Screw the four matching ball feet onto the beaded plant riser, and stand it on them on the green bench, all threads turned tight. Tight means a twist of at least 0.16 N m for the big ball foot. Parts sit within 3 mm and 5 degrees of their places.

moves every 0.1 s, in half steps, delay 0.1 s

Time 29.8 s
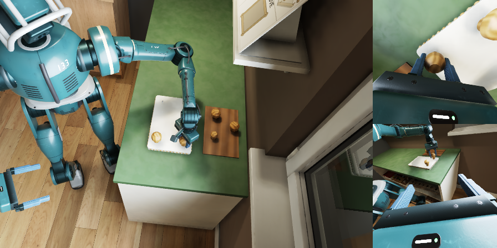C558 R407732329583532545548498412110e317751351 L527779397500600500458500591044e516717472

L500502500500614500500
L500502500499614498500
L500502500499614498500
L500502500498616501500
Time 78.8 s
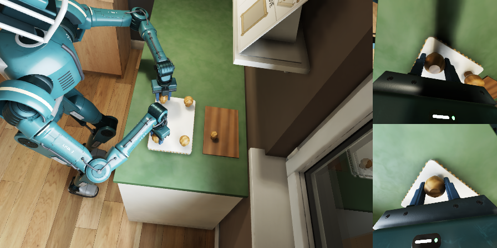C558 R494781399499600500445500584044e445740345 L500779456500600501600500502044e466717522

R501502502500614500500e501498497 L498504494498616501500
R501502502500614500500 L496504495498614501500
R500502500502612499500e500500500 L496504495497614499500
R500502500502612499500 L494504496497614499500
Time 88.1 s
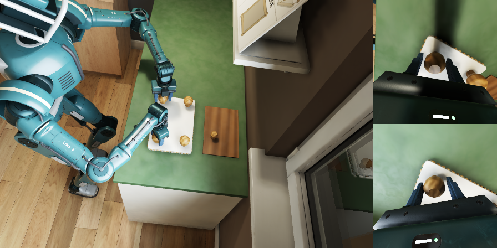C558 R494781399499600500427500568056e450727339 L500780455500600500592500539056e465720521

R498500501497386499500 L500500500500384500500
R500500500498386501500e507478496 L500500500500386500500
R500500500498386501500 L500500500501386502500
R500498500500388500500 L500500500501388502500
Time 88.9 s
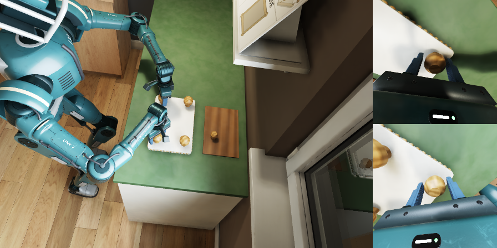C558 R494781399500600500439500421056e452720338 L500780455500600500453500588056e463726520

R500500500497386499500 L500500500501386502500
R501498502499386498500 L500500500500384500500e495514497
R500500500500386500500 L500500500500386500500
R502498499500402500482 L500500500500402500482
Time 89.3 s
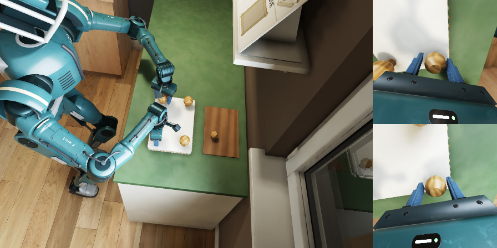C558 R494781399500600500517500401056e453717338 L500780455500600500403500524056e462729520

R500500500500478500500 L500500500500478500500
R500500500500564500500 L500500500500564500500
R498502501501606502500e498508501 L500500500499606498500
R498502501503614501500 L500500500499614498500
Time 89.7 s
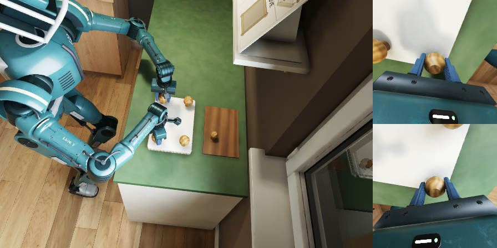C558 R495780399500600499516499401044e453717338 L500780455500600500403500526044e462729520

R498502501502614499500 L502500499499616498500e508476506
R499502503502614499493 L502500499499614498493
R499502503503614501500 L502500499499614498500
R499502503503616501500 L502500499497616499500
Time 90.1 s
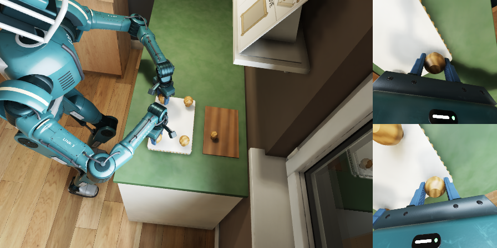C558 R495781399500600499437499422044e452720338 L500780455500600500454500589044e464724521

R499502504502614499504 L501500497497614499500
R501502504502614499500 L501500497497614499500e506480504
R501502504504614499500 L501502497497614499500
R501502504503616497500e494514502 L501502497497616499500
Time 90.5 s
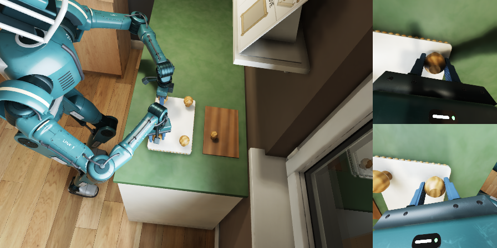C558 R494781399499600499400499494044e451724339 L500780455500600501535499594044e465721521

R501502504501614497500 L501502496497614499500
R503502503501614497500 L499502496497614499500
R503502503501614497500 L499502496498614501500
R503502503501614497500 L499502496498614501500
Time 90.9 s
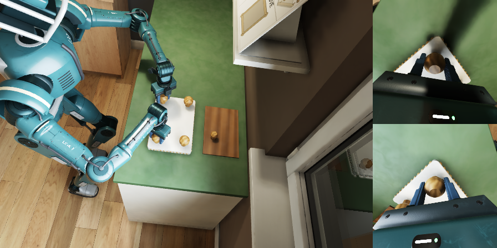C558 R494781399499600499428500570044e450728339 L500780455500600500593499537044e465718521

R503502503501614497500 L499502496498614501500e504486501
R505502503502614499500e496518508 L499502496500614500500
R505502503502614499500 L497502497499616498500
R504502501502614499500 L497502497498614501500
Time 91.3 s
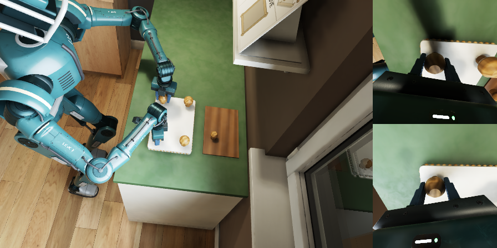C558 R494781399499600499503501600044e448732341 L501780455500600500590500457044e466716521

R503502501502614499500 L497502497498616501500e503486501
R503502501502616499500 L497502497497616499500
R502502499501614497500 L497502497497612499500
R502502499501614497500 L497502499497614499500
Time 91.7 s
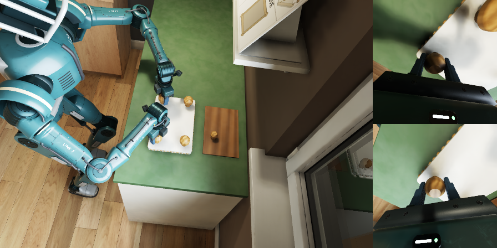C558 R494781399499600499576501564044e447737344 L501780455500600501528501404044e467713521

R502502499501612497500e489524512 L497502499497614499500
R502502499501616497500 L496502499497616499500
R499502498501616497500 L496502499498616501500e503486501
R499502498501608497500 L496502499498608501500
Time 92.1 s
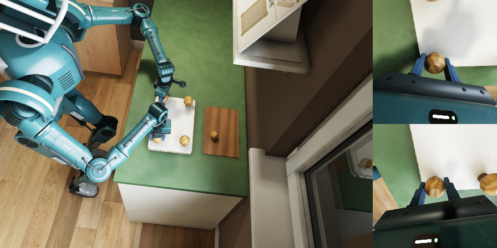C558 R495781399499600499599501487044e444743347 L501780455501600501448501414044e468711521

R499502498499568498500 L498502501498570501500
R499502498499526498500
hold
hold
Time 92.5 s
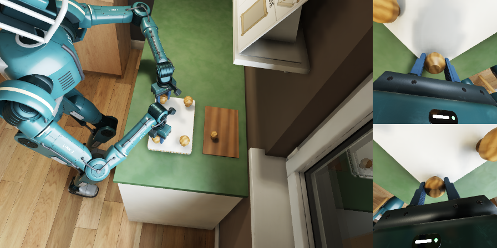C558 R494781399500600500586500448044e443745349 L500780455501600500418501443044e468710521

R499502498498456501512 L498502501499454503512
R499502498497412499500e512474479 L498502501499408503500
R499502498497392499500 L500500500501386502500
R501498502500392500500 L500498500501386502500
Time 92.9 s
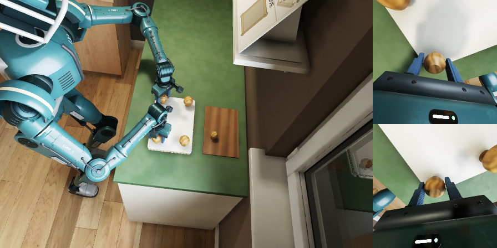C558 R494781399500600499599500487056e445741346 L500780455500600500450500414056e467712521

R501498502500394500500 L500500500501388502500e498506501
R500500500500396500500 L502500499500388500500
R500500500500394500500 L502500499500386500500
R500500500498394501500 L500500500501386502500
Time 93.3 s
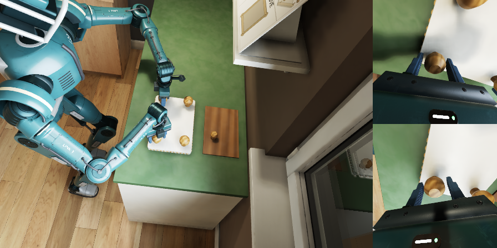C558 R494781399500600500580500560056e447737343 L500780455500600500530500404056e467714521

R501500502497394499500e511472488 L500500500501386502500e497506499
R500500500500394500500 L500500500501386502500
R499498498500394500500 L499500498501388502500
R500500500500394500500 L500500500501386502500
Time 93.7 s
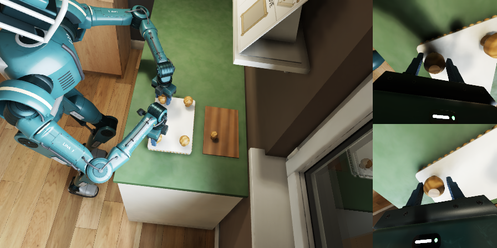C558 R494781399500600500515500599056e448731341 L500780455500600500591500458056e466716521

R500500500498394501500 L500500500500386500500
R500500500498394501500 L500500500500388500500e498508501
R500500500500392500500 L500500500501386502500
R500500500500394500500 L500498500501386502500
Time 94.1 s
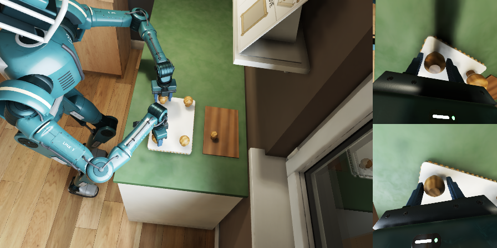C558 R494781399499600499441500581056e450728339 L500780455500600499593500538056e465719521

R500500500500392500500e509474495 L500500500501384502500
R500500500497394499500 L500500500501388502500
R500500500497396499500 L500500500501388502500
R500500500500394500500 L499500498501386502500e496512499
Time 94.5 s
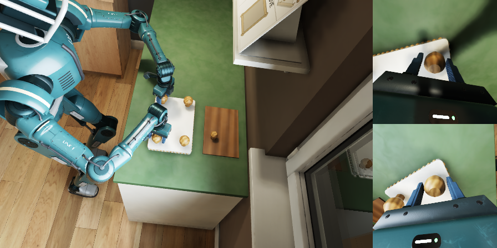C558 R494781399500600499401500516056e451723338 L500780455500600500534500594056e464722521

R500500500500392500500 L500500500500384500500
R500500500500394500500 L500500500500388500500
R500500500498396501500 L500500500501388502500
R502498499498394501500 L500500500501386502500e496514495
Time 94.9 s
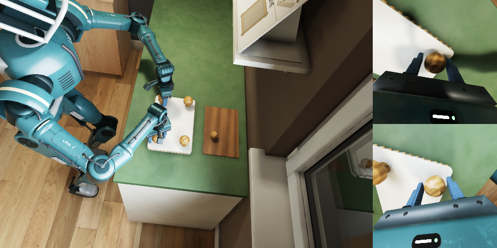C558 R494781399500600500419500442056e452721338 L500780455500600500453500588056e463726520

R500500500500394500500 L500500500501386502500
R500500500500394500500 L500500500500386500500
R500500500499394498500 L500500500500388500500
R501500502499394498500e506482498 L500500500500394500500e494514496
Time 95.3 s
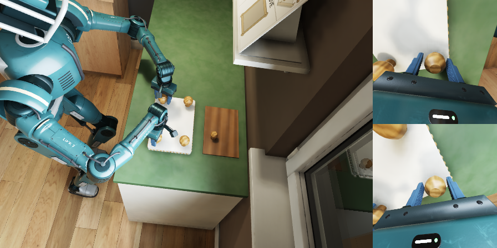C558 R495781399499600500483499402056e453718338 L500780455500600500403500525056e462730520

R498500501498394501500 L500500500500432500500
R500500500498408501482 L500500500500482500482
R500500500500480500500 L500500500500542500500
R500500500502562499500 L500500500500588500500
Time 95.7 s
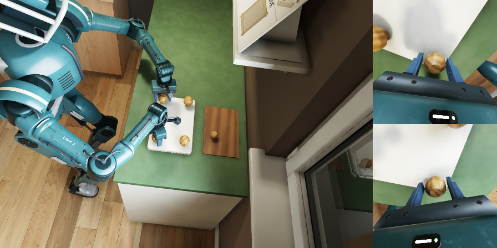C558 R494781399500600499548499412051e453716338 L500780455500600500401500490051e462730519

R500500500502606499500 L500500500500610500500
R498500501503614501500 L502500499499614498500e508478506
R498500501503614501500e498510501 L502500499499612498500
R499500503503614501493 L502500499499612498493
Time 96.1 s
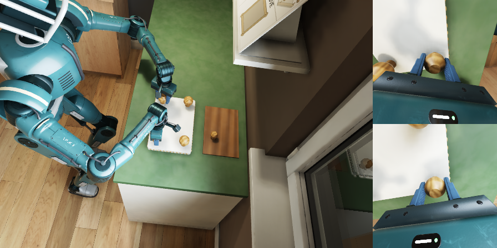C558 R495781399500600499476499403044e453718338 L500780455500600500423500563044e463726520

R499500503502614499500 L502500499499614498500
R501500502502612499500 L502500499499614498500
R501500504504612499500 L501500497497612499500e506480504
R501500504504614499500 L499500498497614499500
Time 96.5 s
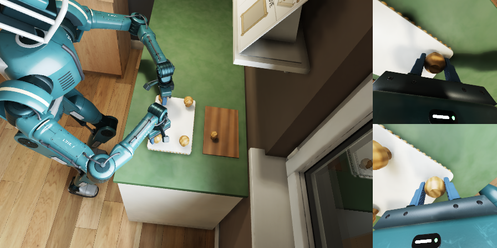C558 R494781399499600499412499452044e452722338 L500780455500600501494499600044e464723521

R501500504501614497500 L499500498497616499500
R501500504501614497500e495514504 L499500496497614499500
R503500503501614497500 L499500496497614499500
R504500505501616497500 L499502496498616501500
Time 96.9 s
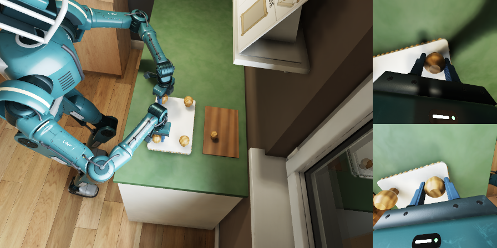C558 R494781399499600499406499533044e450725339 L500780455500600501569499572044e465719521

R504500505501616497500 L499502496498616501500
R503500503501614497500 L499502496498616501500e504486501
R503500503501612497500 L497502497498614501500
R503500503501614497500e496516506 L497502497498614501500
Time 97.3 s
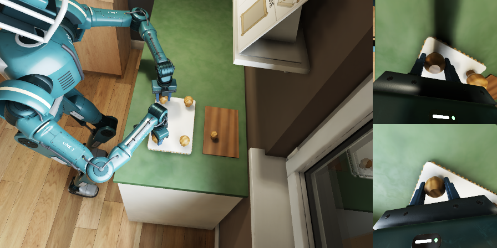C558 R494781399499600499461500592044e449730340 L501780455500600500600500496044e466717521

R503500503501612497500 L497502497498612501500
R504500501501614497500 L497502497500614500500e504486499
R504500501501616497500 L497502497499616498500
R503500501502616499500 L495502497497616499500
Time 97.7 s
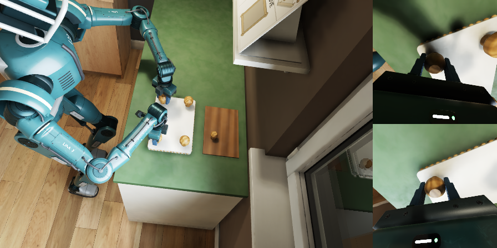C558 R494781399499600499542501591044e448734342 L501780455500600500564500423044e467714521

R502500499502612499500 L495502497497614499500
R502500499502614499500 L496502499497616499500
R502500499501614497500e491524511 L497502499498614501500e503488501
R500500500501614497500 L497502499498612501500
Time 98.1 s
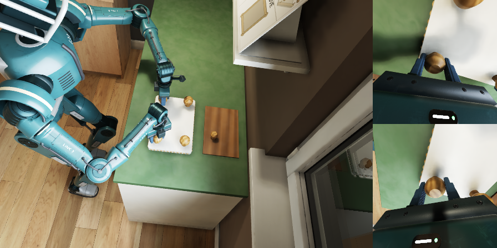C558 R494781399499600500595501530044e446740345 L501780455501600501487501401044e467712521

R499500498501614497500 L498502501498614501500
R499502498501606497500 L498502501498606501500
R499502498499568498500 L498502501498568501500
hold
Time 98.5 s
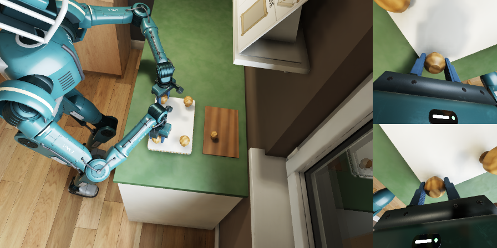C558 R494781399500600500589501454044e443745349 L500780455501600500421501439044e468711521

hold
R500500500500500500500
hold
hold
R500500500497452499512e506482487 L499502503499454503512e501498502
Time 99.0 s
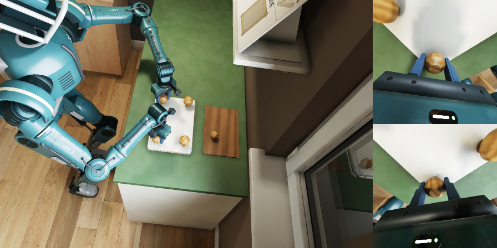C558 R494781399499600500587501450044e443745349 L500780455501600500418501442044e468711521

R500500500497406499500 L499502503499408503500
R500500500497386499500 L498502501499386503500
R500500500500388500500 L498502501499386503500
R500500500500386500500 L498502501499384503500
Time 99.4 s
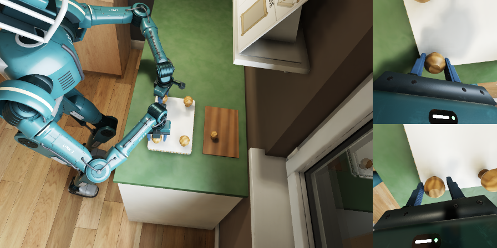C558 R494781399500600499598500522056e445740345 L500780455501600500477500403045e467712521

R500500500500386500500e513470483 L498502501499384503500e498508501
R500500500498388501500 L500500500499386503500
R500500500498388501500 L502498499501386502500
R500500500500386500500 L500500500501386502500
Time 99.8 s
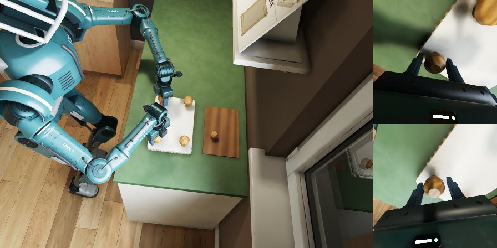C558 R494781399500600499550501587056e448734342 L500780455500600500558500418056e467715521

R500500500500386500500 L499500498500386500500
R500500500498386501500 L500500500500386500500e498506501
R500500500498386501500 L500500500501386502500
R500500500500386500500e508474491 L502500499501386502500
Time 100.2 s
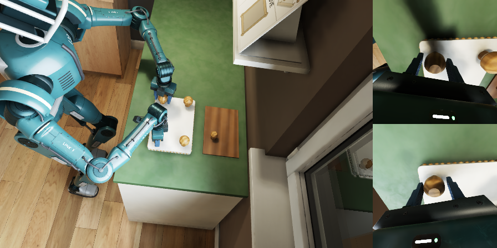C558 R494781399500600499470500595056e449730340 L500780455500600500599500487056e466717522

R500500500500384500500 L500500500501386502500
R500498500500386500500 L500500500500388500500
R500500500498388501500 L500500500500388500500
R500500500497386499500 L500500500501386502500
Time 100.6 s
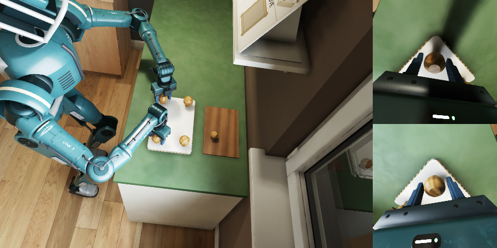C558 R494781399499600500409500542056e450725339 L500780455500600500577500564056e465720521

R500500500499386498500 L502500499501384502500e497510499
R500500500500388500500 L500500500501386502500
R500500500498388501500e508478498 L499500498500388500500
R501500502498386501500 L499500498500386500500
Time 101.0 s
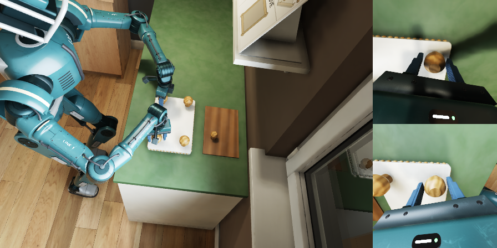C558 R494781399500600499408499460056e452721338 L500780455500600500503500600056e464723521

R500500500500386500500 L500500500501388502500
R500500500500386500500 L500500500501386502500e496512499
R500500500500386500500 L500500500500386500500
R500500500499386498500 L500500500500386500500
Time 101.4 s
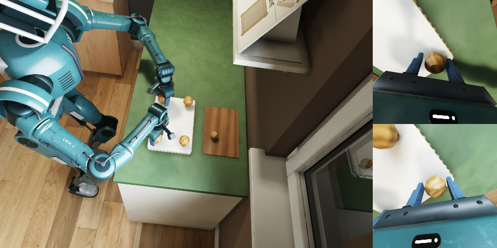C558 R495781399500600500468500405056e453718338 L500780455500600500428500570056e463726520

R500500500499386498500 L500500500500386500500
R500500500498386501500e507480502 L501500502501386502500
R500500500498400501481 L500500500500400500481
R500500500500476500500 L500500500500476500500e500500500
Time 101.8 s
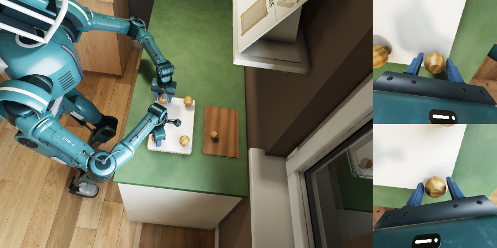C558 R495781399500600499545500411052e454715338 L500780455500600500400500498052e462730519

R500500500502556499500 L499500498500556500500
R498500501502598499500 L502500499499598498500
R498500501503606501500 L502500499499606498500
R499500503503606501500 L500500500499606498500e508478504
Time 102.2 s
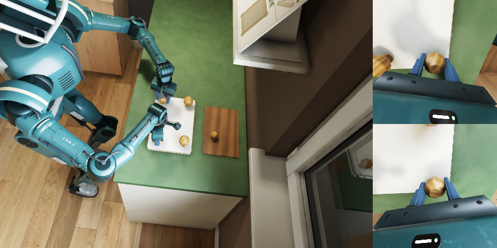C558 R494781399500600499491499400044e453718338 L500780455500600500414500550044e463728520

R501500502503606501500 L500500500499606498500
R501500502502604499490 L500500500499606498490
R501500504502606499500 L501500497497606499500
R501500504504608499500e499510503 L501500497497608499500
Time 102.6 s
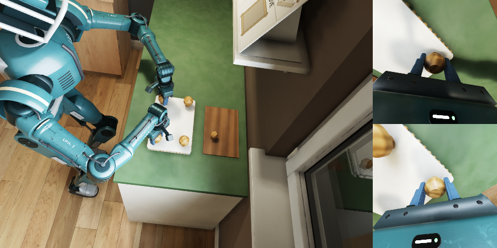C558 R494781399499600499424498435044e452721338 L500780455500600501474499597044e464724520

R501500504504606499500 L501500497497606499500
R502500506504606499500 L499500498497606499500e506482504
R502500506503604497500 L499500498497606499500
R504500505501606497500 L499500498497608499500
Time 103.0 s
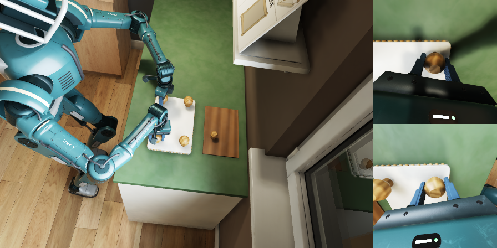C558 R494781399499600499400499507043e451723338 L500780455500600501549499587044e465720521

R504500505501606497500 L499500496498606501500
R503500503501608497500 L499500496498606501500
R503500503501606497500 L499500496498606501500e504484501
R503500503501604497500 L499500496498606501500
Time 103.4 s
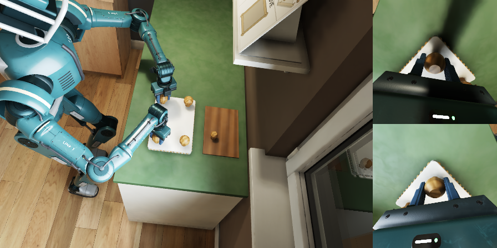C558 R494782399498600499434499575043e450728339 L500780455500600501596499528044e466718521

R503500503501606497500e495514504 L497500497498606501500
R501500504499606498500 L497500497498606501500
R503500501499606498500 L497500497498608501500
R503500501499604498500 L497500497498606501500
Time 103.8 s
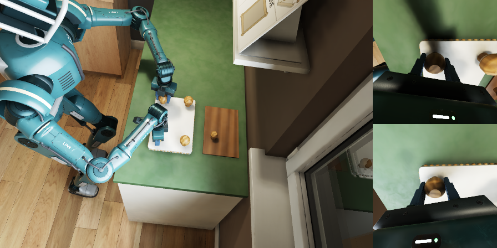C558 R494782399499600500504500600043e449731340 L500780455500600500588500453044e466716521

R503500501499608498500 L497502499500606500500e504486499
R501500502500606500500 L497502499499606498500
R500500500502606499500 L497502499497606499500
R500500500502608499500e492520507 L497502499498608501500
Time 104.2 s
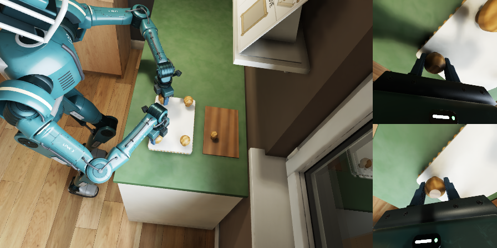C558 R494782399500600499573501568043e447736343 L500780455500600500530500405044e467713521

R500500500502606499500 L497502499497606499500
R499500498502606499500 L497502499497606499500
R499500498502598499500 L497502499497598499500e503486501
R501500497502566499500 L498502501498564501500
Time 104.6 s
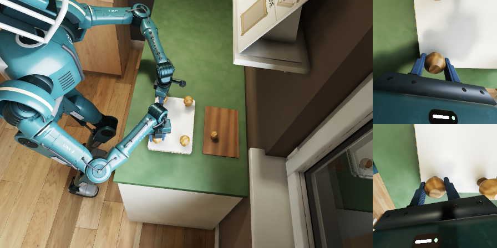C558 R494782399499600500600501500043e445741346 L500780455501600501457501410044e468711521

L498502501498526501500
R502500499
hold
L498502501499504503500
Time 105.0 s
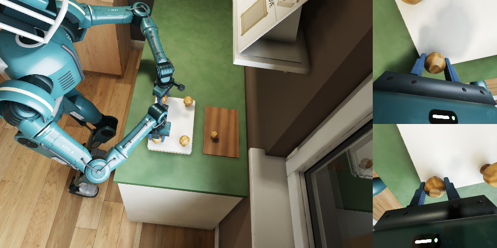C558 R494782399499600500600501490044e445741346 L500780455501600500447501415044e468711521

L498502501499524503500
L498502501498544501500
L498502501498536501500
hold
